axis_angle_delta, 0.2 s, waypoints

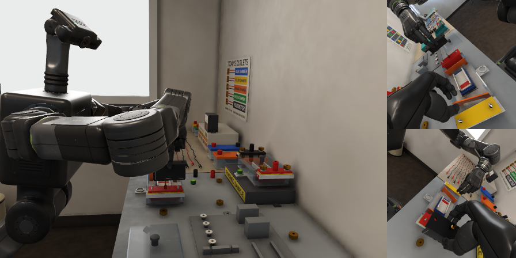R 368 -38 168, 0 0 -100, 0 100 0, 37, tips 14 21 125, 24 72 125, 6 73 125, -10 43 56, -22 41 51. L 379 205 112, 1 0 -100, -6 100 0, 16, tips 15 -31 124, 23 -62 125, 6 -62 125, -10 -40 66, -22 -39 59. Base. Camera 326 -903 442, 13 97 -19, 99 -13 3

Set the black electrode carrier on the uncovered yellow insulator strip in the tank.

right position: 0.0 0.0 0.0; gripper: 2.2; thumb: 0.2 1.6 -0.3; index: -0.1 -0.8 -0.2; middle: 0.0 -0.7 -0.2; ring: 0.0 0.0 0.0; little: 0.1 -0.1 0.0
left position: -1.5 -0.7 -1.6; rotation: 0.02 0.06 -1.00 9.0; gripper: 1.6; thumb: 0.0 0.0 0.0; index: 0.0 -0.1 -0.1; middle: 0.0 0.0 0.0; ring: 0.0 0.0 0.0; little: 0.0 0.0 0.0
base: 0.0 0.0 0.0
